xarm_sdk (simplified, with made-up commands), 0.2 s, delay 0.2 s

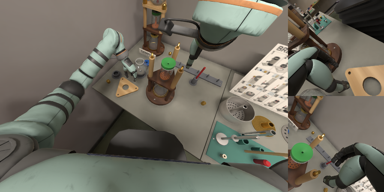R 378 -123 1101, 1 -2 -100, 88 -47 2, 33, tips 13 16 104, 20 62 105, 5 62 105. L 466 106 869, -12 7 -99, 49 87 0, 25, tips 13 -14 105, 13 -65 106, 5 -36 62. Base. Head 4 55. Camera 141 6 1321, 43 4 -90, 7 -100 -1
right.set_servo_cartesian([377.5, -123.0, 1101.4, 179.0, 0.7, 61.8])
right.set_gripper_position(350)
right.move_thumb(12.9, 16.3, 104.2)
right.move_index(19.6, 62.1, 105.3)
right.move_middle(5.5, 62.1, 105.1)
left.set_servo_cartesian([466.5, 106.4, 869.3, 180.0, -8.0, 150.7])
left.set_gripper_position(259)
left.move_thumb(12.7, -13.5, 104.8)
left.move_index(12.8, -65.0, 105.8)
left.move_middle(5.1, -36.5, 62.4)
base.move(0.0, 0.0, 0.0)
head.move(3.8, 55.4)

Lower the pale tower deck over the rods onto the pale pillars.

right.set_servo_cartesian([405.8, -174.7, 1068.8, 179.7, 0.9, 65.1])
right.set_gripper_position(357)
right.move_thumb(13.0, 16.1, 104.2)
right.move_index(19.4, 62.5, 105.2)
right.move_middle(5.4, 63.0, 105.0)
left.set_servo_cartesian([443.3, 118.2, 849.6, 180.2, -4.5, 134.6])
left.set_gripper_position(285)
left.move_thumb(12.6, -12.6, 104.9)
left.move_index(12.7, -66.4, 105.9)
left.move_middle(5.3, -36.5, 63.0)
base.move(0.0, -0.2, 0.0)
